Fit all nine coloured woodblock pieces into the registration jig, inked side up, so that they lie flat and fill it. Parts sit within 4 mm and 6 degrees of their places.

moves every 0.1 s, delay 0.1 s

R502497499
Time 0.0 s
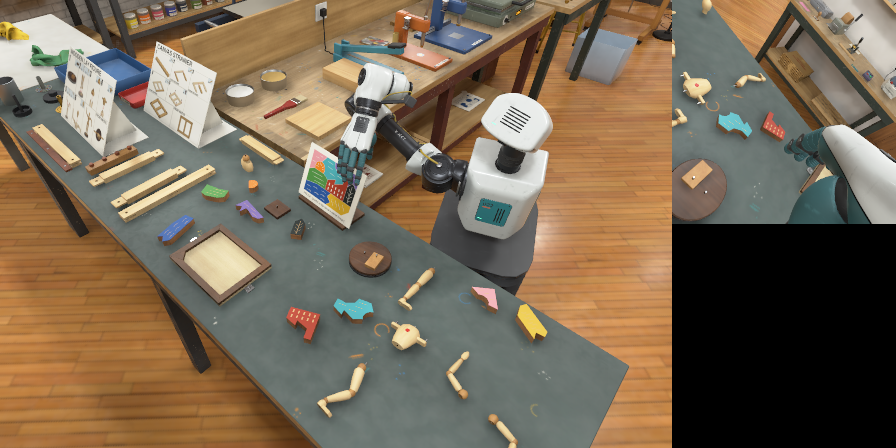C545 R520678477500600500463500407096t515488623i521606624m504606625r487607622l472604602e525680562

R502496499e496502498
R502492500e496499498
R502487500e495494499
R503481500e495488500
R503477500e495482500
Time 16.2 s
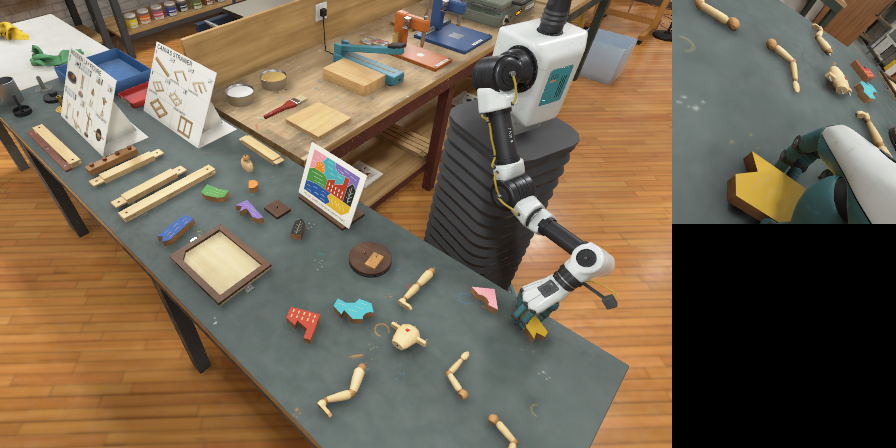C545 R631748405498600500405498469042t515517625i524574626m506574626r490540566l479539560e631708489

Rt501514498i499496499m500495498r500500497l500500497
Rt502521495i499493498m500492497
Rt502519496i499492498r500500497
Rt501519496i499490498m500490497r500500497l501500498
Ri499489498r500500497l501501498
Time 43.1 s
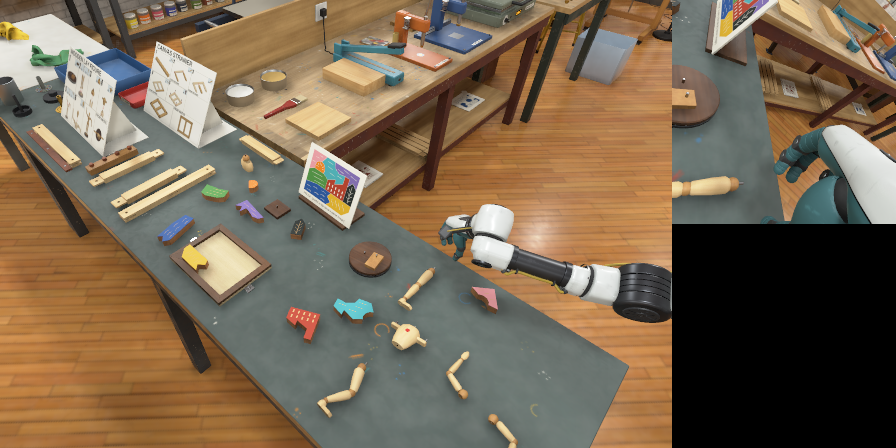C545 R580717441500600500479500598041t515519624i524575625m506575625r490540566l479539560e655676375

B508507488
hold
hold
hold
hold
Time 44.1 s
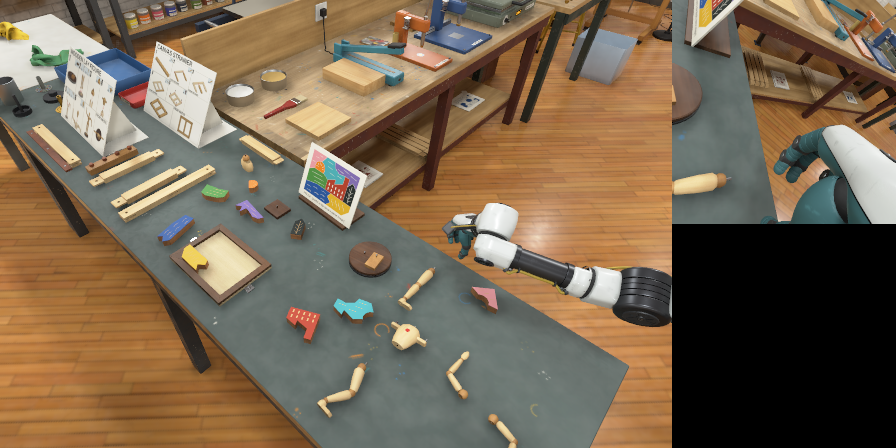C545 R585717441500600500488500599041t515519624i524575625m506575625r490540566l479539560e657679374

R547525471500523500500
R541533474500520500500
R527531481500514500500
R514522489500508500500
R505511495
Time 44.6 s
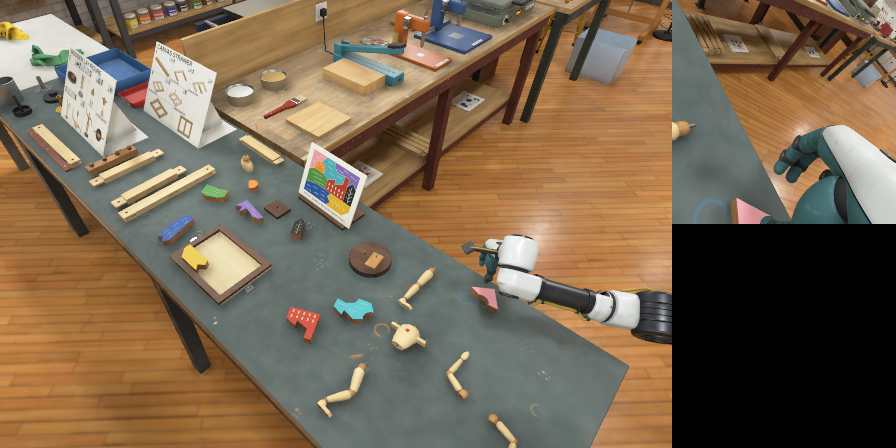C545 R604729430500600501520500598041t515519624i524575625m506575625r490540566l479539560e672696373

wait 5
R501498500
hold
hold
hold
R499512497501500499500
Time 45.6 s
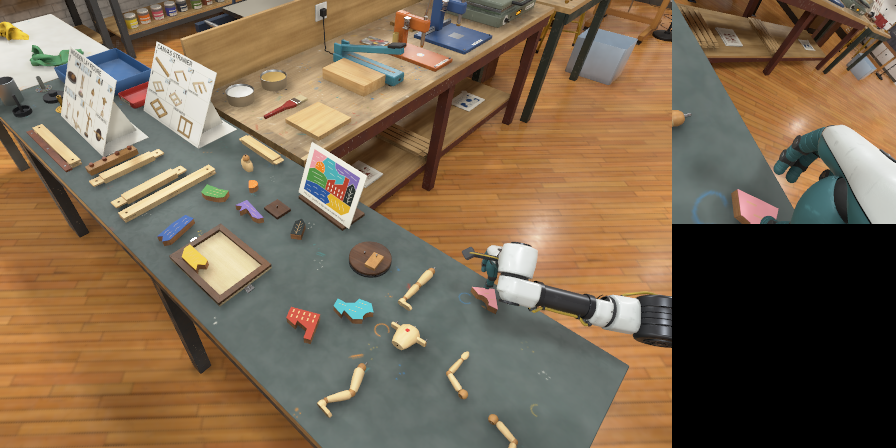C545 R605732429500600500522500597041t515519624i524575625m506575625r490540566l479539560e673697372

R498527496
R498533496501500499500
R499528497t500505500i500495500m500496500
R501520499
R502513499i500495500m500496500
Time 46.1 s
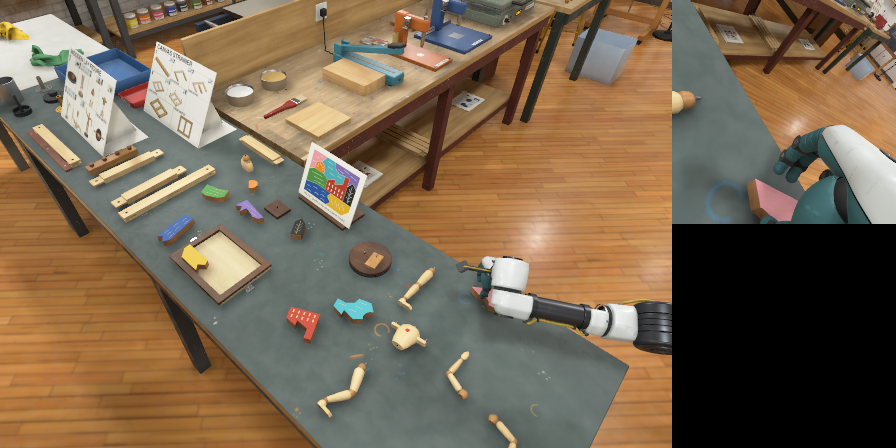C545 R604744428501600501522498597039t515520624i524573626m506574625r490540566l479539560e671698368

R502505499t500504500i500495500m500496500
Ri500495500m500496500
Rt500503500i500494500m500496500
Rt500504500i500494500m500496500
Ri500494500m500496500
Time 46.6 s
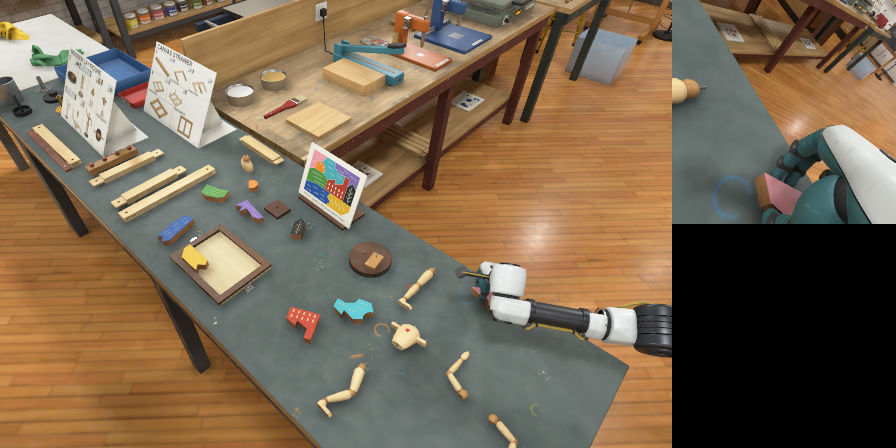C545 R604748428501600502522498597025t515526624i524565626m506567625r490540566l479539560e671698367

R501498499t499500500i500498499m500501500
Rt500507498i499496498m500498499r500500499l500500499
Rt501515496i498493498m500495498r500500497l500500497
Rt502519494i498491497m500492497l501500497
R501494499r500500497
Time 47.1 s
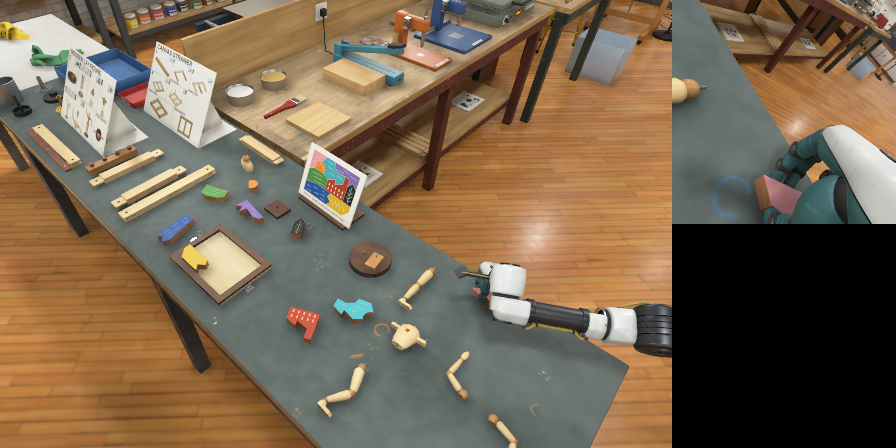C545 R604748428501600502522498597022t515527624i524562625m506566625r490540566l479539559e671698367

R501488499t502518495i499490497m500491497r500500497l501501498
R501476498r500500497l500500498
R501464494500499501500r500500497l500500498
R501459485500496500500i498490497r500500497l500500498
R501461471500492500500
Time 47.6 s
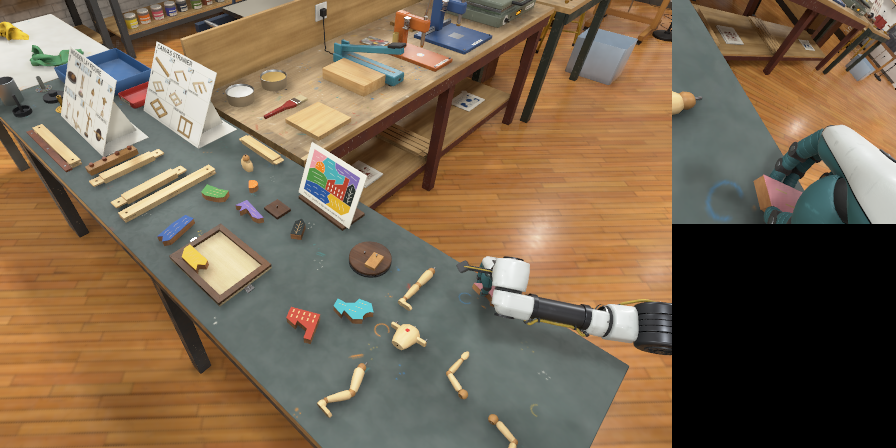C545 R604740427500600502522498598020t515528624i524562625m507565625r490540561l479540555e672698369

R500471458500488500500t503518495m499492497r500501498l500501498
R500484450500486500500
R500494453500487499500
R500497465500490500500r499501498l500501499
R500498480500494500500
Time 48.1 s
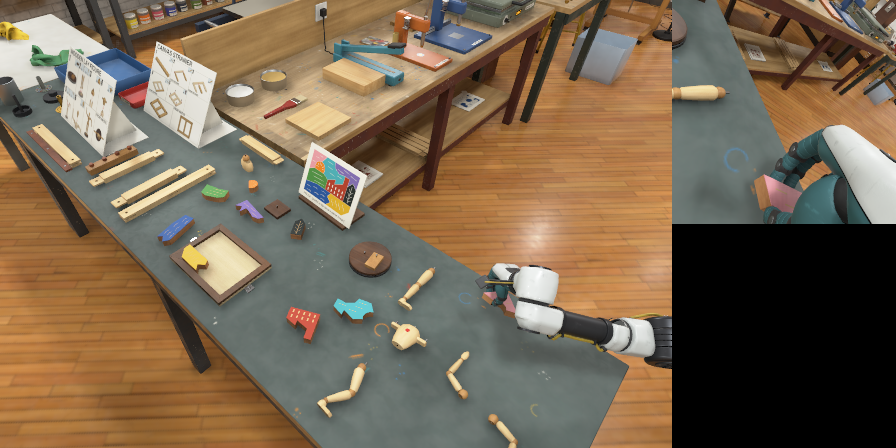C545 R604729409500600502503498600020t515528624i524562626m506565625r491541558l479541552e677705362

hold
Rr500502499l500500499
hold
hold
hold
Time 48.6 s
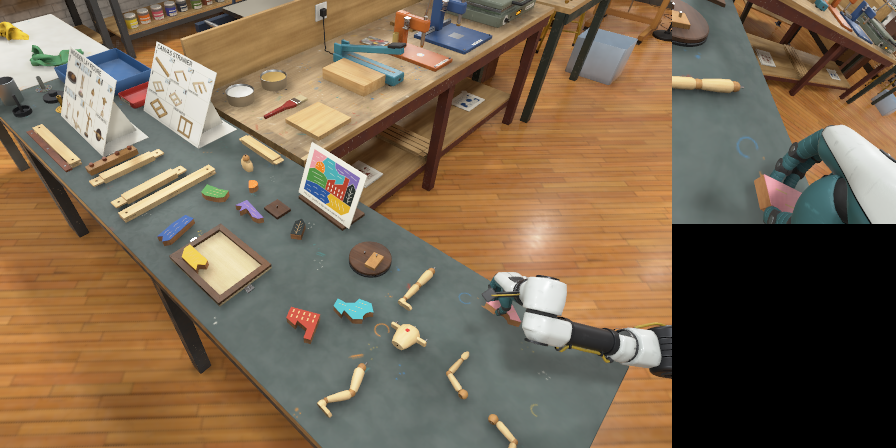C545 R603729404500600502498498600020t515528624i524562626m506565625r490543556l478542551e678706360

B502503498
B504507496
B507512494
B511517491
B514522488
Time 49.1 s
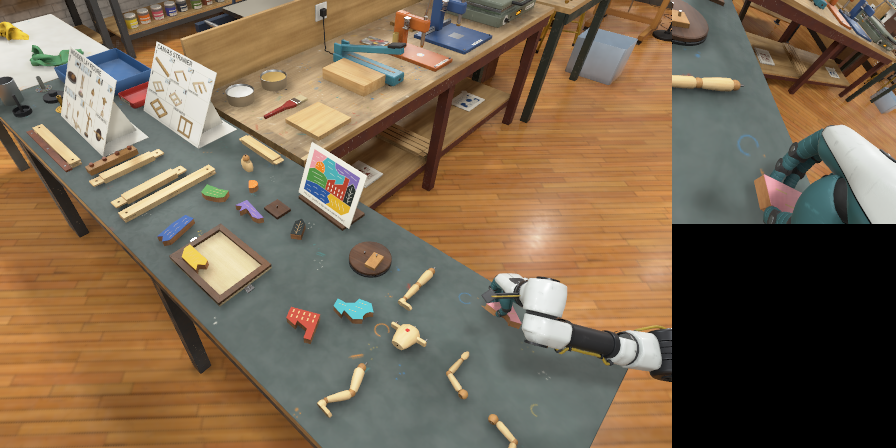C545 R603728402500600502500498600020t515528624i524562626m506565625r490543556l478542551e677706357

B516527485
B519532483
B522536481
B525540478
B527543476
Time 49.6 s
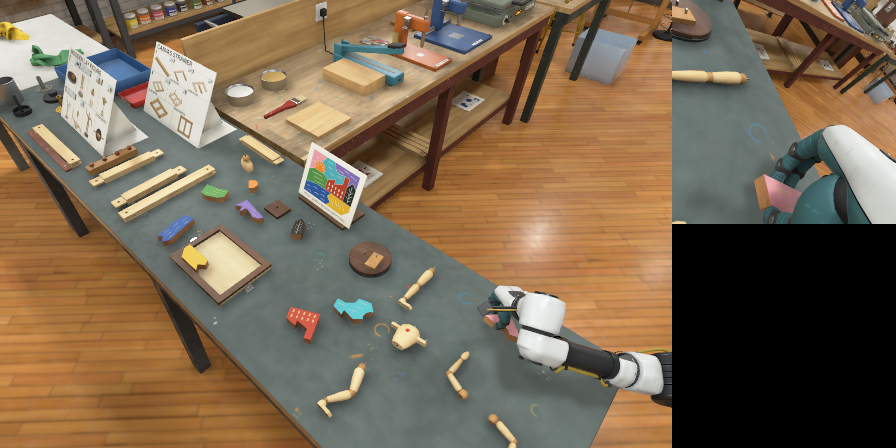C545 R600728392500600502506498600020t515528624i524562626m506565625r490543556l478542551e672706344

B530547474
B532550473
B534553471
B535556469
B537558468
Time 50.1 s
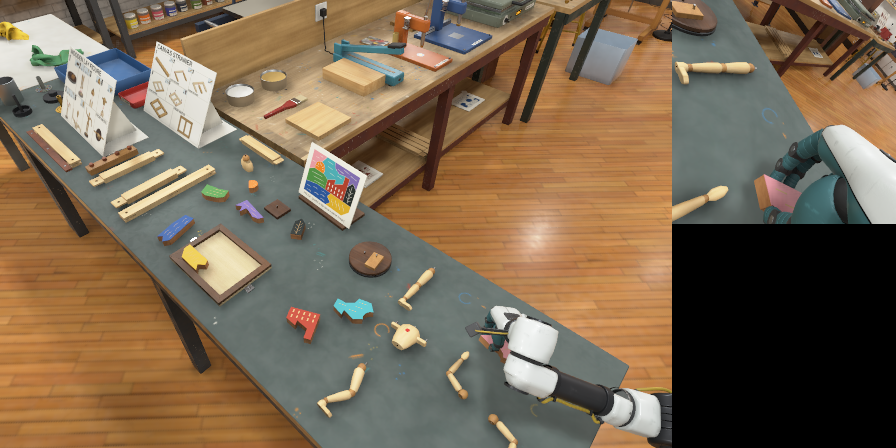C545 R594728379500600502515498599020t515528624i524562626m506565625r490543556l478542551e660706323

B538559468
B538560467
B540562466
B540562466
B540563465
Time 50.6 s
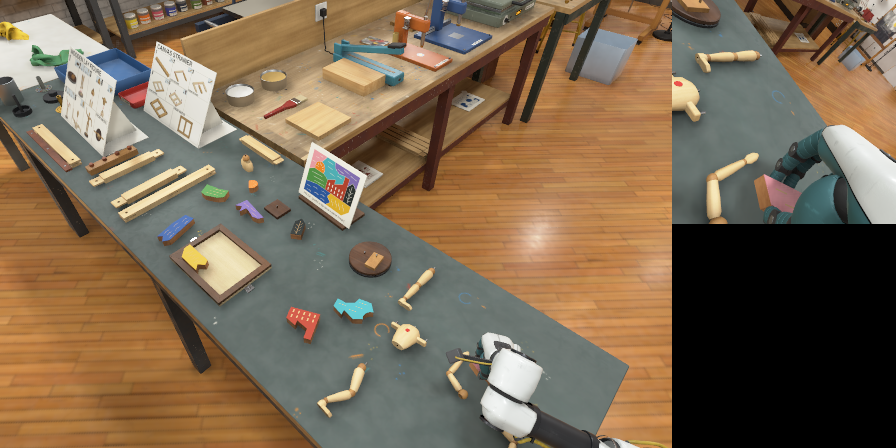C545 R583728361500600502528498596020t515528624i524562626m506565625r490543556l478542551e643706298

B539562466
B539561467
B538560467
B538559467
B536556469
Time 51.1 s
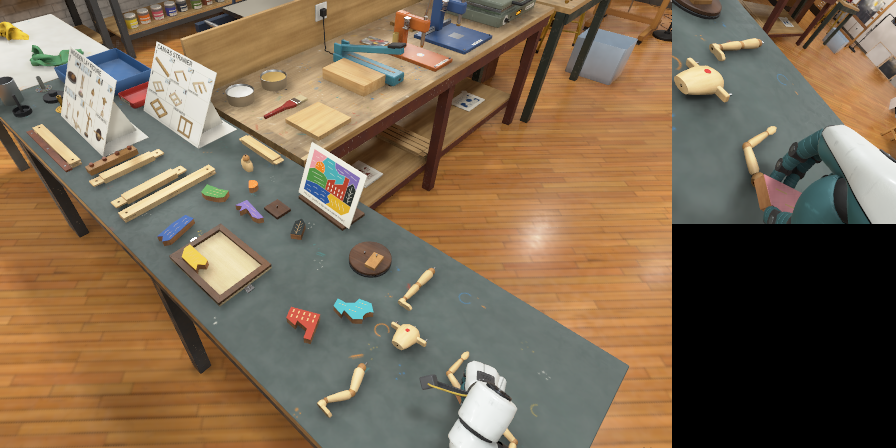C545 R571728345501600502540498591020t515528624i524562626m506565625r490543556l478542551e622706275

B535555470
B533552472
R500498498 B531549473
B529546475
B526542477
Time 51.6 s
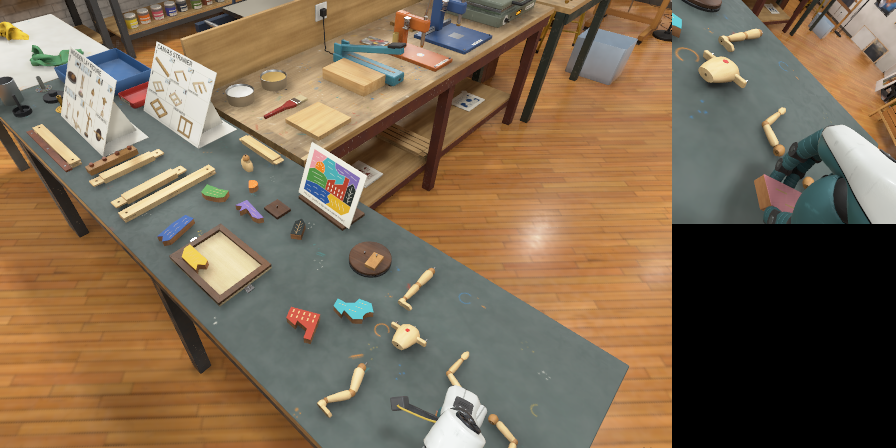C545 R559729332501600502550498586020t515528624i524562626m506565625r490543556l478542551e602706257

B524538479
B521534482
B519530484
B515525486
B513521488
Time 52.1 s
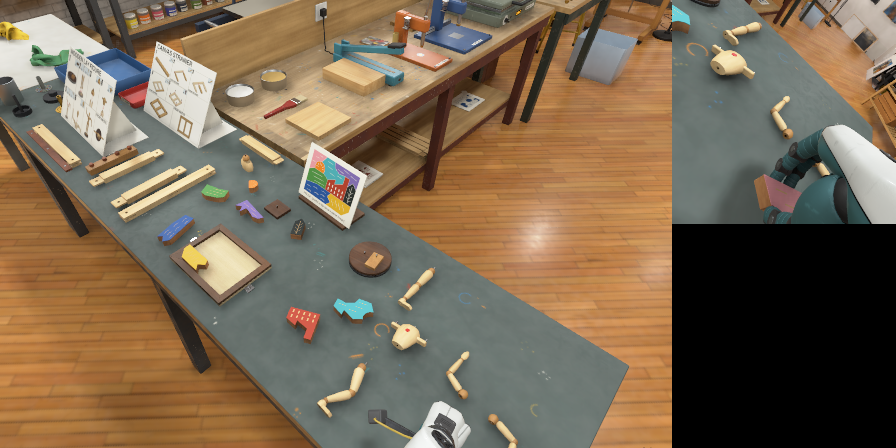C545 R550729325501600502556498583020t515528624i524562626m506565625r490543556l478542551e587706246

B510516491
B507511494
B503506497
hold
B502500500
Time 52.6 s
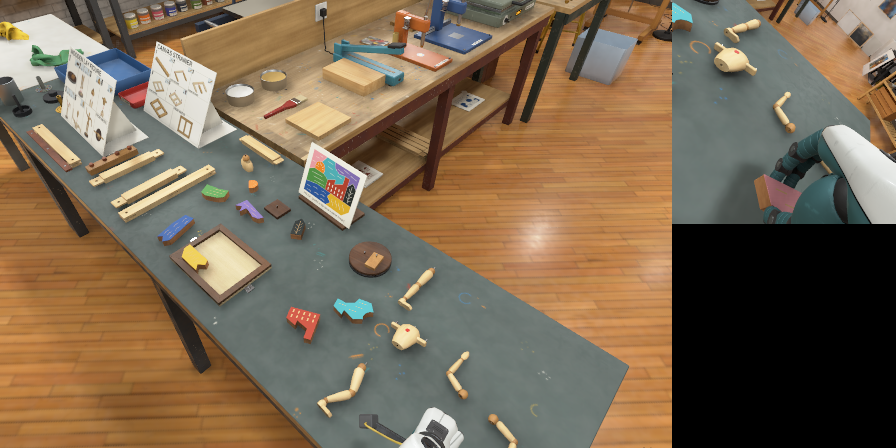C545 R547729323501600502558498581020t515528624i524562626m506565625r490543556l478542551e581706242

B506500499
B509500498
B512500498
B515501498
B517501497
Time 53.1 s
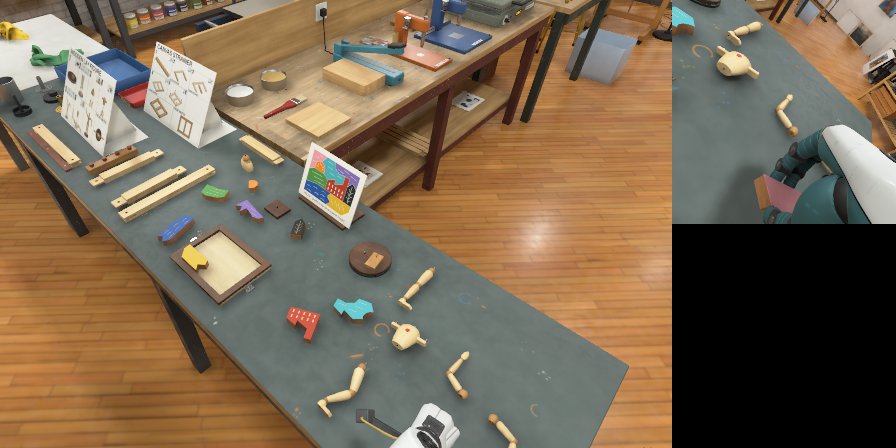C545 R545728325501600502559498581020t515528624i524562626m506565625r490543556l478542551e578706244

B520501497
B523501496
B525501495
B528501495
B531502495
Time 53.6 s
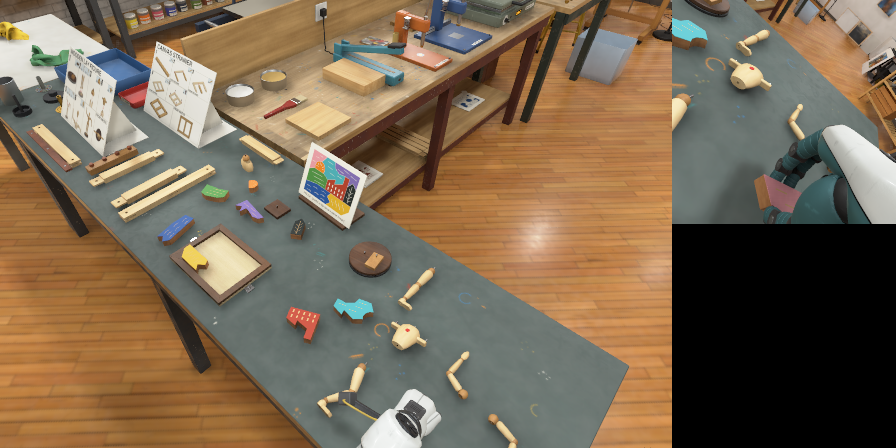C545 R537728332501600502560498580020t515528624i524562626m506565625r490543556l478542551e570706251

B533502494
B535502494
B538502494
B539502493
B541501493
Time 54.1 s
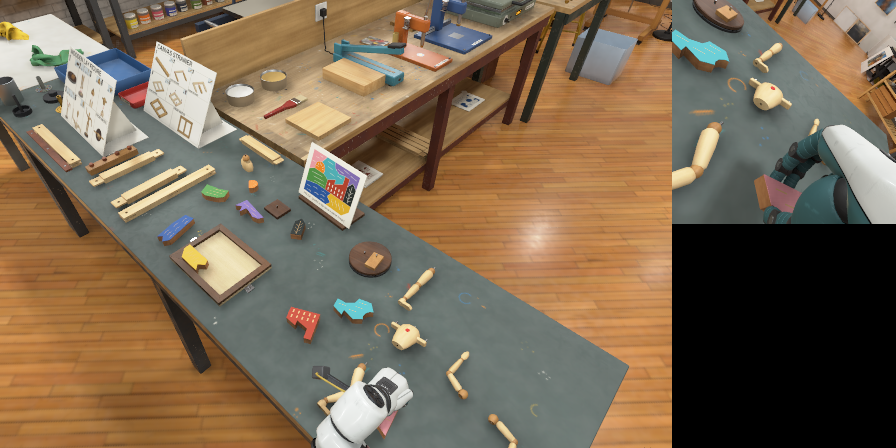C545 R525728344501600502562498579020t515528624i524562626m506565625r490543556l478542551e557706261

B543502493
B546502492
B547502492
B548502492
B549502491
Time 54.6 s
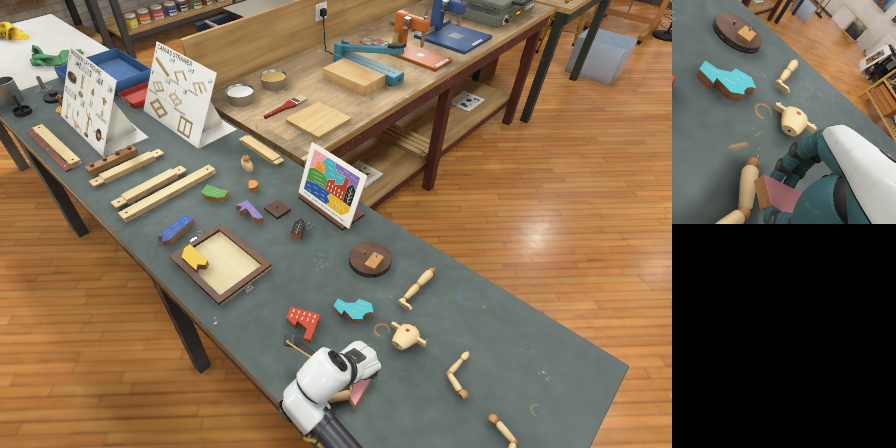C545 R511728359501600502564498577020t515528624i524562626m506565625r490543556l478542551e540706275

B550502491
B551503491
B551503491
B553502491
B552502491
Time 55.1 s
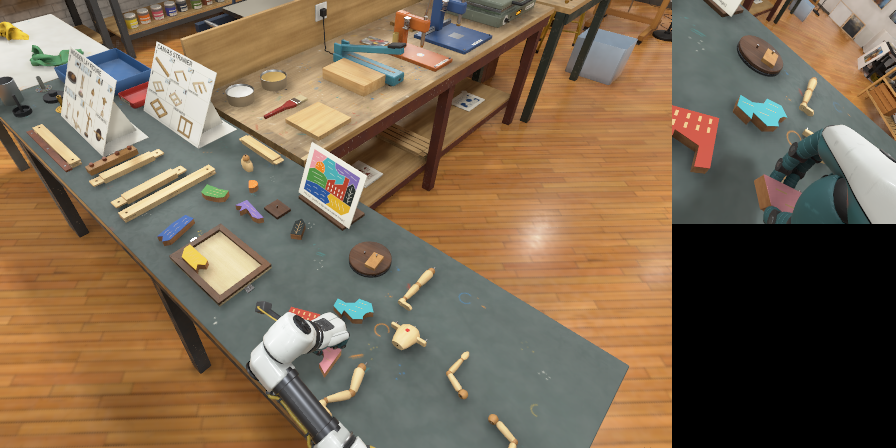C545 R495728377501600502567498575020t515528624i524562626m506565625r490543556l478542551e521706292

B553502491
B553502491
B552503491
B552503491
B552502491
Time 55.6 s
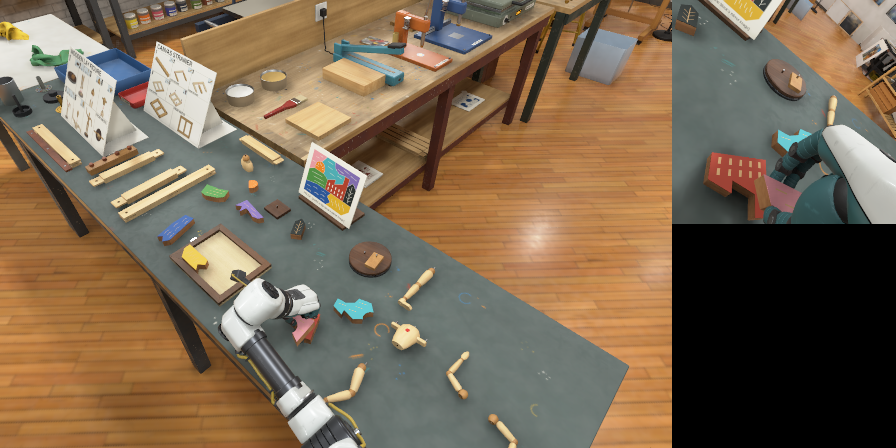C545 R479729396502600501569498572020t515528624i524562626m506565625r490543556l478542551e502706310

B551502491
B550502491
B550502492
B549503492
B547503492
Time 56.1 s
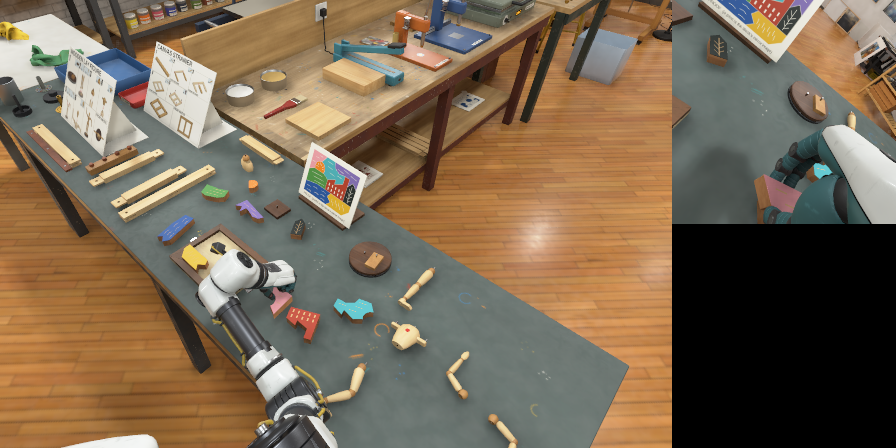C545 R464729415501600501571498570020t515528624i524562626m506565625r490543556l478542551e485706328

B546502492
B544502492
B543502492
B541502493
B538501494
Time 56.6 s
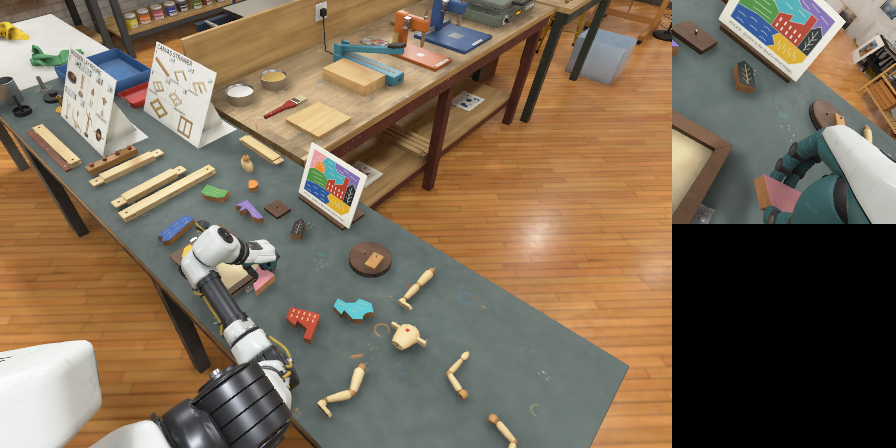C545 R451729432502600501574498568020t515528624i524562626m506565625r490543556l478542551e469706345

B536501494
B535502494
B532502494
B530501495
B527501495
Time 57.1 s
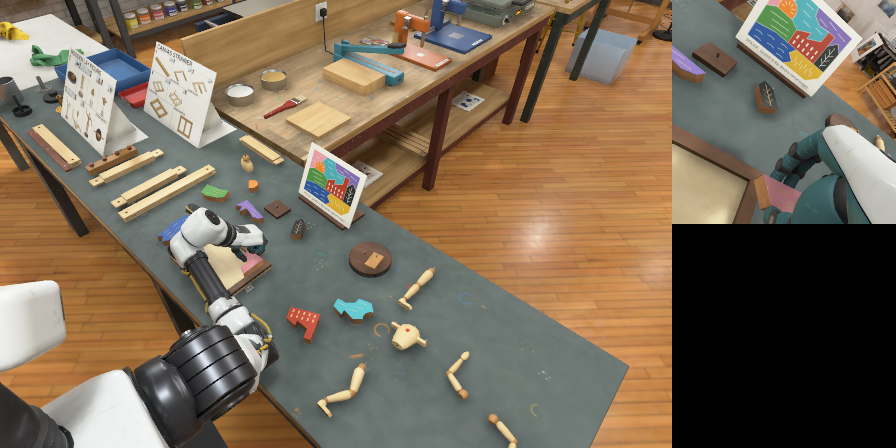C545 R442729445502600501575498566020t515528624i524562626m506565625r490543556l478542551e458706358

B524501496
B521501496
B519501497
B516501497
B513501498
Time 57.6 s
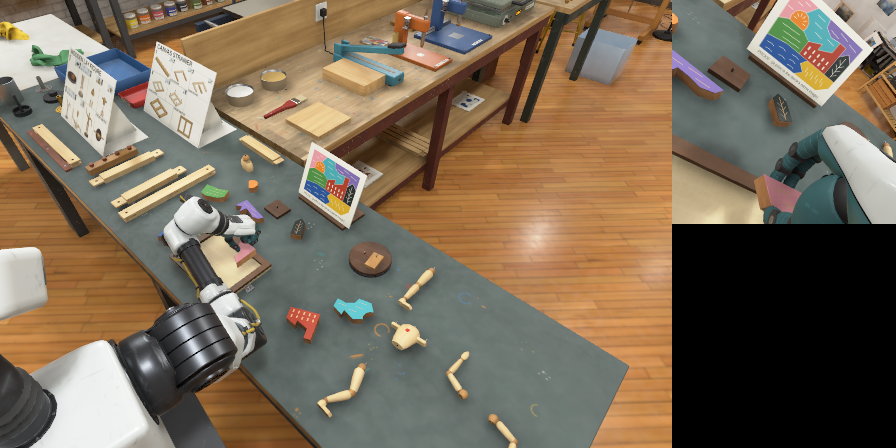C545 R437729453502600501576498565020t515528624i524562626m506565625r490543556l478542551e450706367

B510501498
B508500499
B505500499
hold
hold
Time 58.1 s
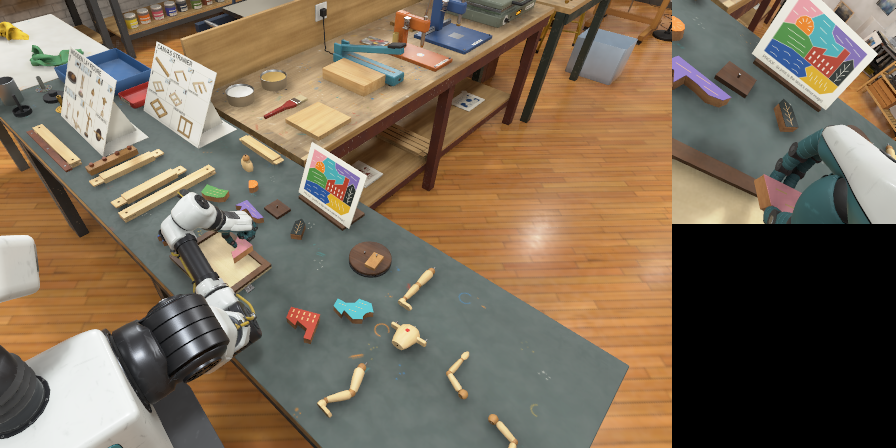C545 R434729457502600501576498565020t515528624i524562626m506565625r490543556l478542551e447706371

R501498498
R504502498500501500500
R508508498500502500500
R509515497500502500500
R507520497500502500500
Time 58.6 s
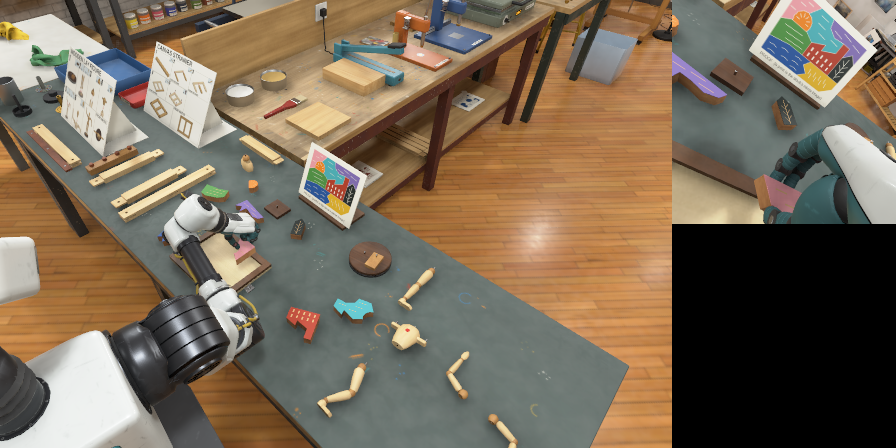C545 R437731457502600501577498563020t515528624i524562626m506565625r490543556l478542551e449707371

R504518498
R501512498t504518495m499491496
R499506498
hold
hold
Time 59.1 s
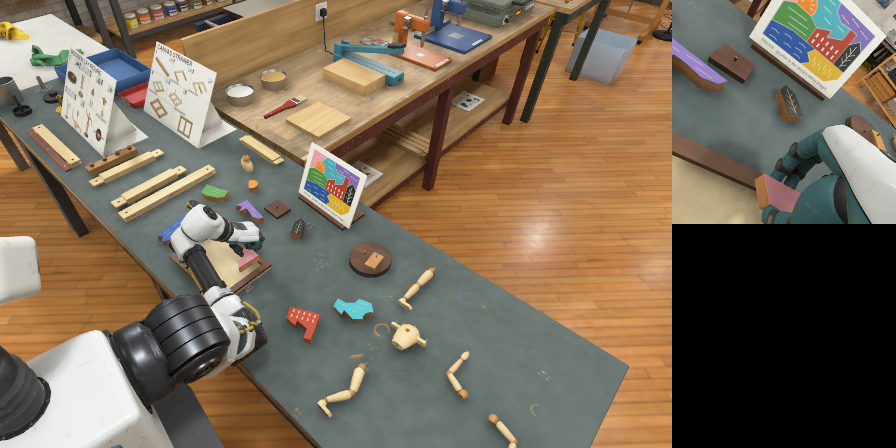C545 R438738456502600501578498562020t517528624i524562626m506564624r490543556l478542551e450708368

Rt501518495m500493498
hold
R500501500499498500500
R501506500498494501500
R501511500498492501500
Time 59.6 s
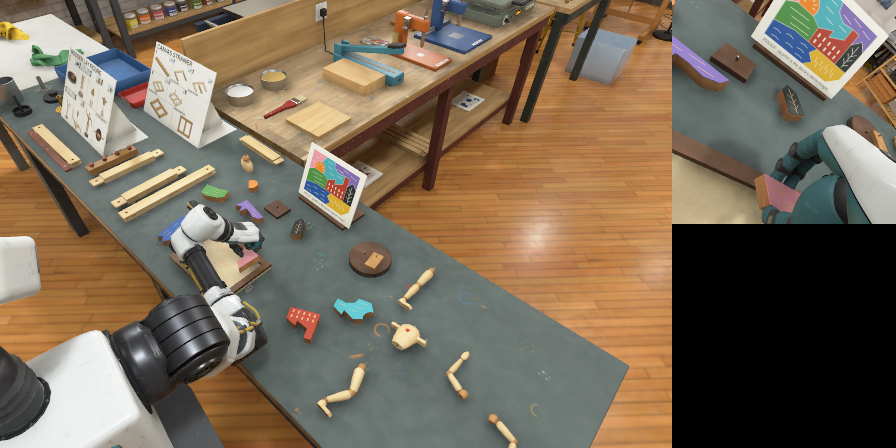C545 R438739457502600501578498563020t517528624i524562626m506564625r490543556l478542551e450708368

R501512499
R500512499
R501509499
R501505499
R503501499t500518495i499491497
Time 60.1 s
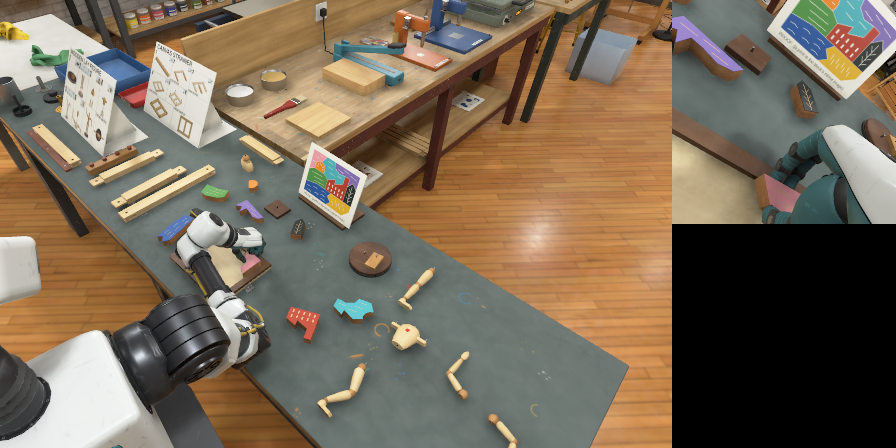C545 R439745457501600499573500568020t517528624i524562626m506564625r490543556l478542551e452709367

hold
R502499499
hold
hold
R501500499t500510498i499496499m500497499
R501501499t500501500i500500501m500501500
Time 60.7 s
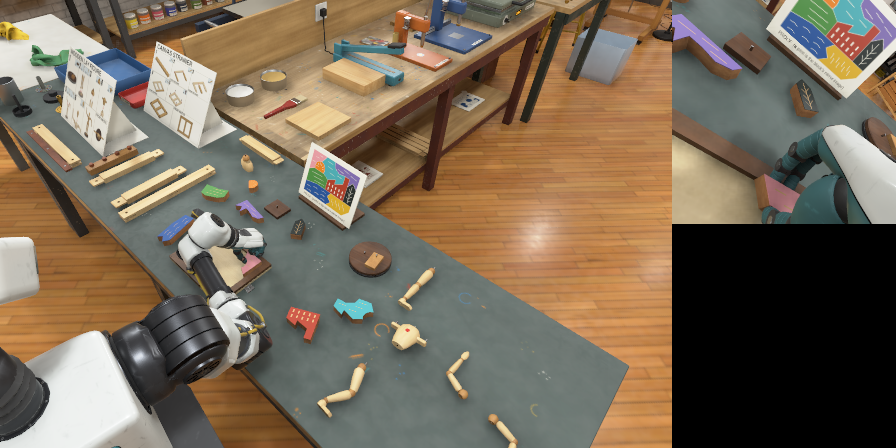C545 R439745457500600499573500568020t517527624i524561625m506563625r490543556l478542551e453709367

Rt500498500i500502500m500502500
R501501499500500500500t500497500i500505500m500505500
Rt500495499i500512499m500507500r500499502l500499501
R500499498t499496499i500513500r500496503l501498505
R500492498t499499500i500513501m500504501r500499505l500499504
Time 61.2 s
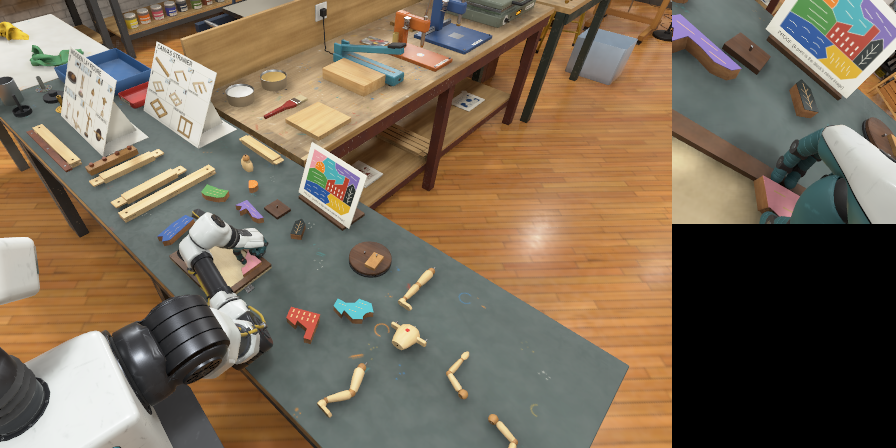C545 R439746457500600500573500568029t517522625i524564624m506568625r490543556l478541551e453709367

R499482499t499496500i499513500m500508501r500499504l501498504
R498466501500498500500t499490500i499513500m500512500r500501505l501499504
R495457503500494500500t499491500i500507500l501500504
R490462507500487500500i501501500r500500503
R486474512500481500500r500500502
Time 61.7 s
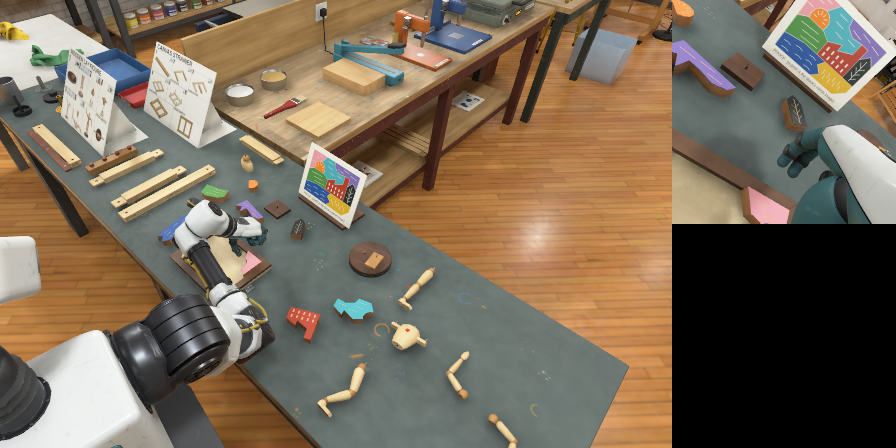C545 R438733458500600499569500572057t515512624i523585625m506582625r490541564l479539558e454707369

R482486517500475500500l500500501
R479493519501472500500r500499501
R478498520501470500500
R478498520501469501500
R478498520500469501500
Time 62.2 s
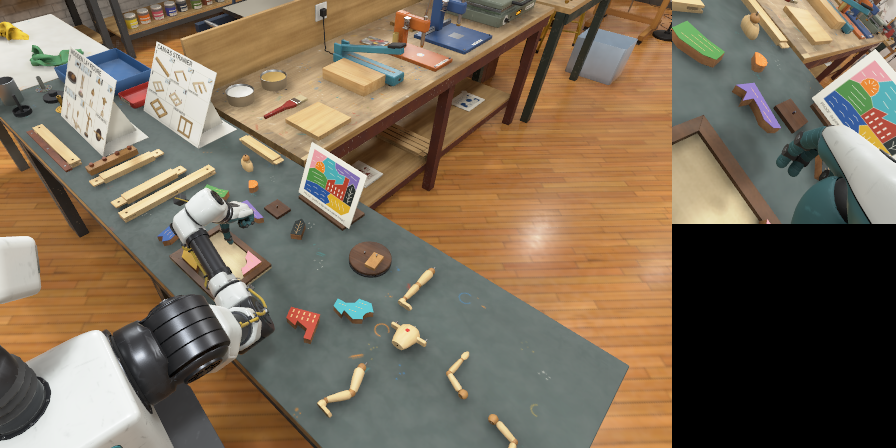C545 R429729467501600500531500595057t515511624i524583625m506583625r490540566l479539560e454705373

R478498520501470501500
R478498520501470501500
R478499519501470500500
R479498519501471500500
R481498517500473501500
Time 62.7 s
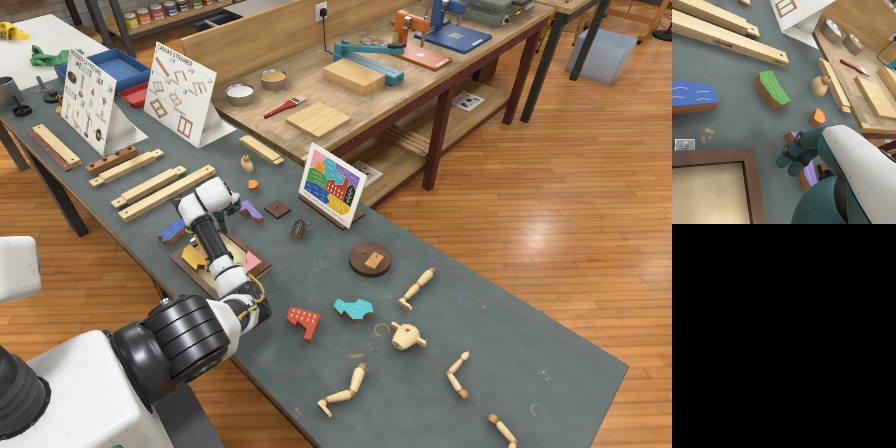C545 R418729477501600500480500598057t515511624i524583625m506583625r490540566l479539560e452700380

R486498513500480501500
R491498508501487501500
R495498502
R498497499501498500500
hold
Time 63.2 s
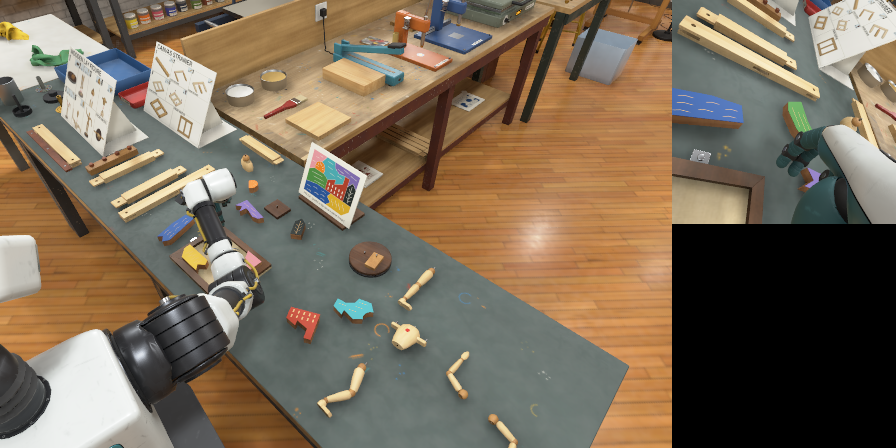C545 R413728483500600500456499590057t515511624i524583625m506583625r490540566l479539560e448694386

R500499498500500500500
hold
R500498499 B502500499
B505501497
B510502494
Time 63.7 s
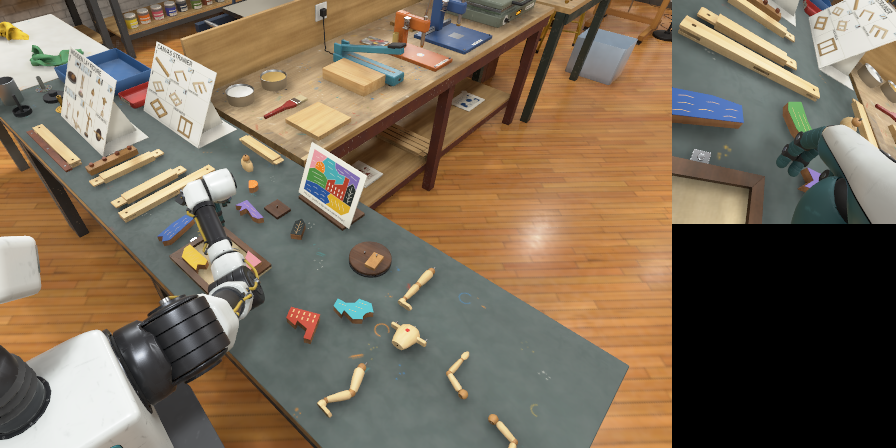C545 R413729483500600500455499590057t515511624i524583625m506583625r490540566l479539560e448694386

B515502491
B521503488
B525504486
B530505483
B534505480
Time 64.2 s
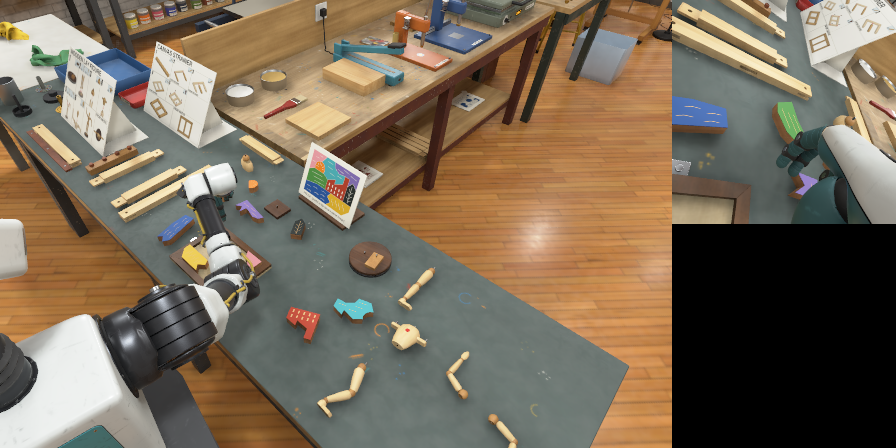C545 R413728490500600501459499591057t515511624i524583625m506583625r490540566l479539560e445694391

B538505478
B541506476
B544506475
B546506473
B547507472
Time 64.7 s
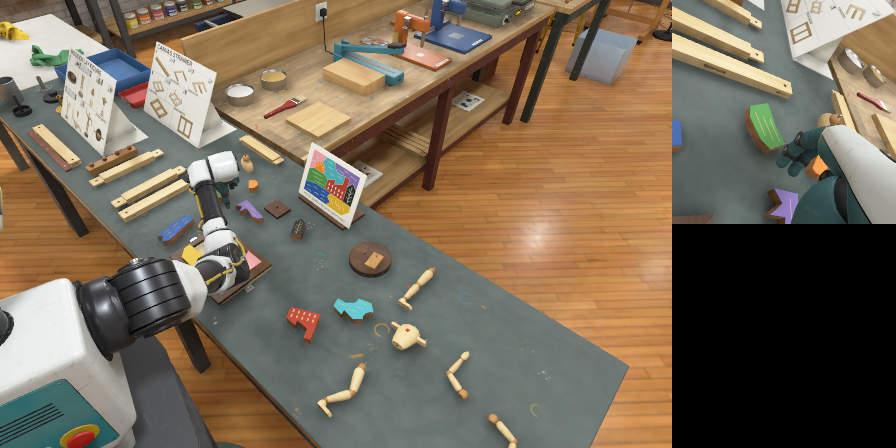C545 R415728505500600501468499595057t515511624i524583625m506583625r490540566l479539560e438694403

B548507472
B548507472
B548507472
B549507472
B547506473
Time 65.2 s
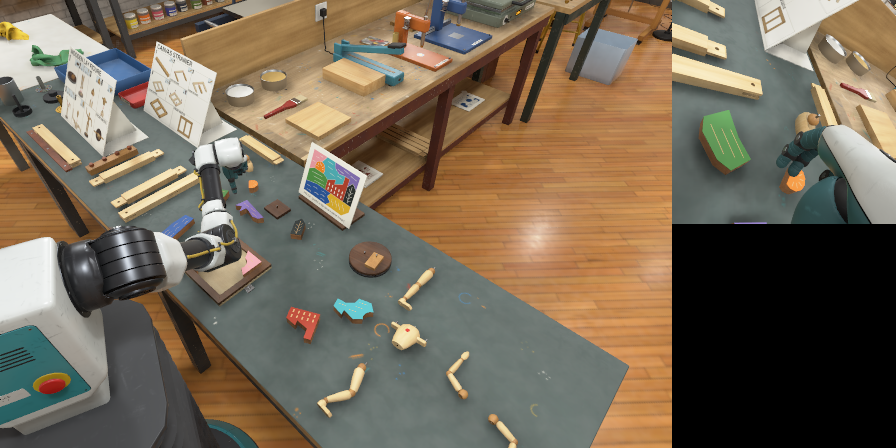C545 R418728523500600501478499598057t515511624i524583625m506583625r490540566l479539560e430694419

B545506473
B542506475
B539506477
B535505480
B531504482
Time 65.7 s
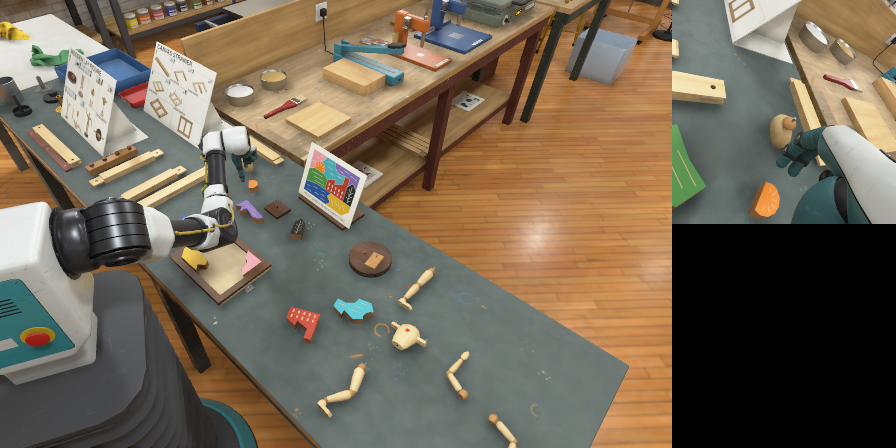C545 R423729538500600500487500599057t515511624i524583625m506583625r490540566l479539560e425694434

B528504484
B523504487
B518503490
B512502493
B507501496
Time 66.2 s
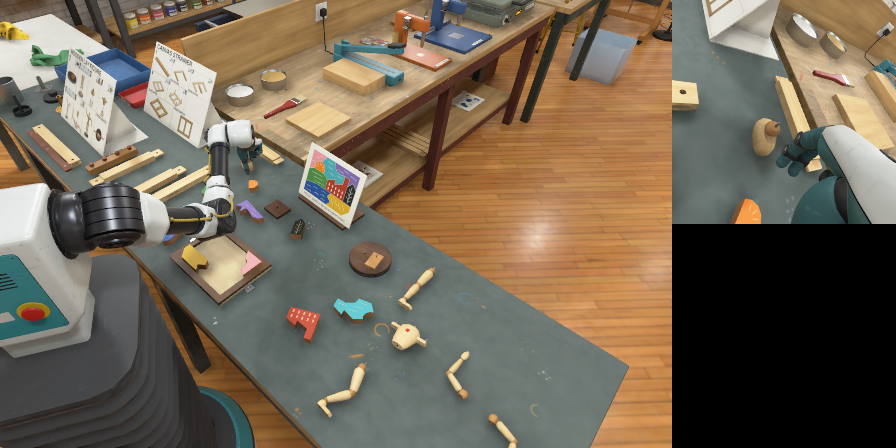C545 R426729547500600500492500600057t515511624i524583625m506583625r490540566l479539560e423694443

hold
hold
hold
hold
R498499500
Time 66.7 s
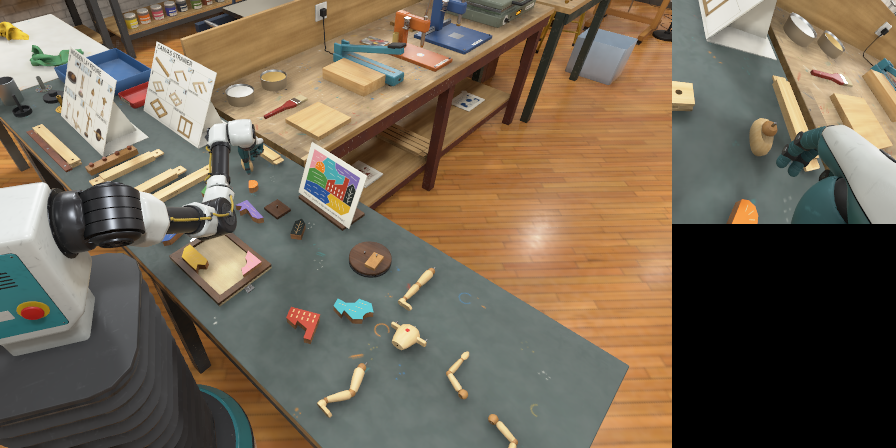C545 R427728547500600501493499600057t515511624i524583625m506583625r490540566l479539560e423694444

hold
hold
hold
R499520490501500500500
R499541483
